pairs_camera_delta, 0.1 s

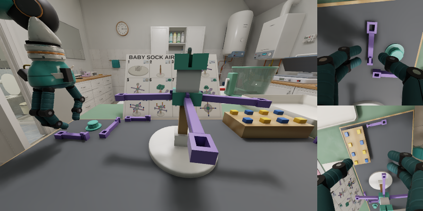R 383 -177 184, 1 94 34, -16 34 -93, 60, tips 0 -39 145, 12 38 146, -12 38 146. L -247 37 289, 0 94 34, 13 -34 93, 29, tips 0 23 145, 12 -23 146, -12 -23 146. Base. Head 0 20. Camera 210, 0 -94 -34

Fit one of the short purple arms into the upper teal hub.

R: grip=+1 thumb thumb_x=+0 thumb_y=+0 thumb_z=+0 index index_x=+0 index_y=+0 index_z=+0 middle middle_x=+0 middle_y=+0 middle_z=+0 | L: grip=-9 thumb thumb_x=+0 thumb_y=-2 thumb_z=+0 index index_x=+0 index_y=+2 index_z=+0 middle middle_x=+0 middle_y=+2 middle_z=+0 | base forward=+0 left=+0 turn_left=+0.0
